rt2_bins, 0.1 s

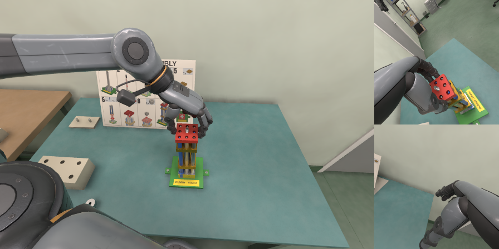R 503 -257 430, -5 26 -97, 99 17 0, 96, tips 17 -13 122, 29 106 123, 6 107 125, -18 107 121. L 376 134 242, -3 1 -100, -33 94 2, 53, tips 17 -12 124, 27 -82 125, 6 -82 125, -14 -43 56. Base. Head 22 47. Camera 123 30 563, 63 26 -74, 38 -93 0

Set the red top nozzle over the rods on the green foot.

0 128 128 128 128 128 128 0 128 128 128 128 128 128 128 128 128 128 128 128 128 128 128 128 128 128 118 128 132 128 128 126 128 128 126 128 128 128 128 128 128 128 128 128
